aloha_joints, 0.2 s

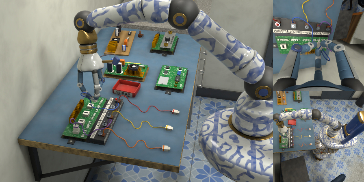R joints 0 46 -4 62 19 82 -75, 608 52 132, -16 28 -95, 39 90 20, 14, tips 0 -14 146, 14 7 147, -14 7 147. Torso joints 533. Base. Camera 234 990 830, 19 -80 -56, -97 -23 1
[-0.006, 0.811, -0.070, 1.083, 0.326, 1.436, -1.314, 0.10, 0.000, -0.014, 0.146, 0.014, 0.007, 0.147, -0.014, 0.007, 0.147, 0.533, 0.000, 0.000, 0.000]

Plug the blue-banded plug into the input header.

[0.048, 0.846, -0.009, 1.053, 0.372, 1.376, -1.462, 0.00, 0.000, -0.014, 0.146, -0.010, 0.004, 0.135, 0.011, 0.003, 0.134, 0.533, 0.000, 0.000, 0.000]
